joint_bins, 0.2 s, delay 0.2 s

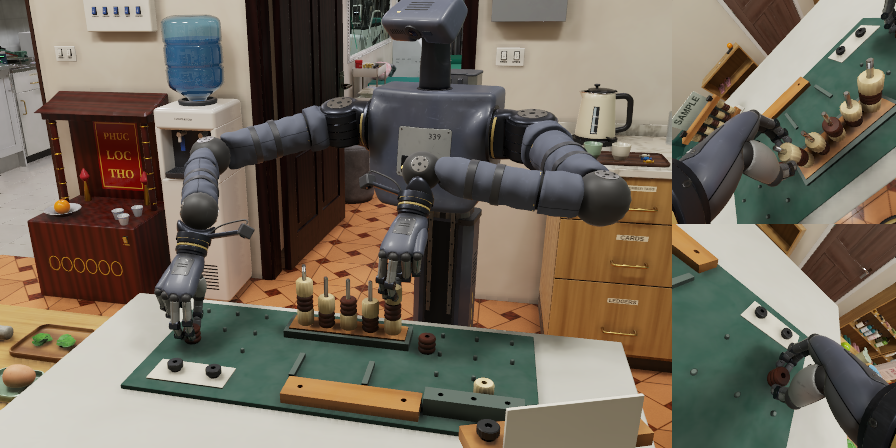R joints 74 51 -82 86 62 -52 31, 651 -273 36, 0 0 -100, 98 20 0, 25, tips 15 26 125, 24 66 126, 6 66 126, -10 41 57, -22 42 51. L joints 82 34 -83 120 49 -92 85, 500 71 116, 0 -1 -100, -100 -2 0, 25, tips 15 -26 124, 24 -66 125, 6 -65 125, -10 -43 56, -22 -42 51. Torso joints 678. Base. Camera 1493 432 630, -85 -40 -35, -43 90 -2

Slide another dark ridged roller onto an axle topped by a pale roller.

128 128 128 128 128 128 128 27 128 128 128 128 128 128 128 128 128 127 129 127 128 128 128 128 128 128 128 128 128 128 84 128 131 128 128 125 128 128 126 128 128 128 128 128 128 128 128 128 128 128
